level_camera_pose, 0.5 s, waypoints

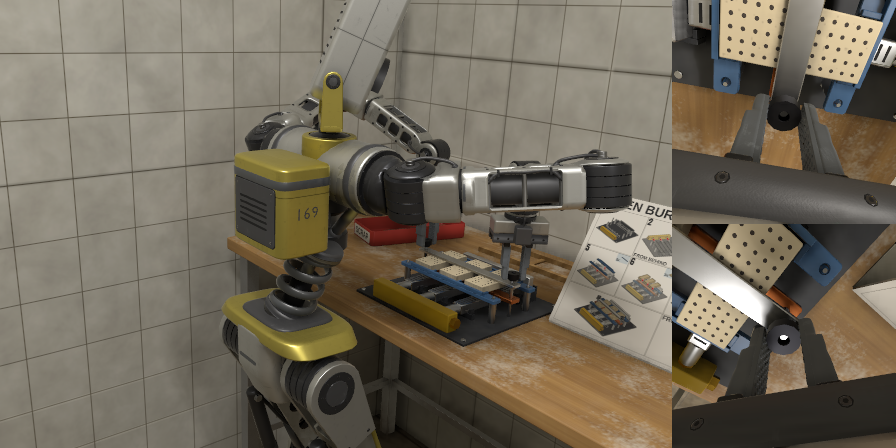R 388 503 1326, 0 100 0, 100 0 -2, 26. L 233 503 1530, 0 100 0, -81 0 -59, 27. Base. Camera 602, 1 29 96, 100 -3 0
R597626581500600500600500498026 L558626633500600500419500441027 B500500500

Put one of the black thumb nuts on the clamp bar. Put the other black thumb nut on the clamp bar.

R597627581500600500574500433000 L558627633500600500400500509000
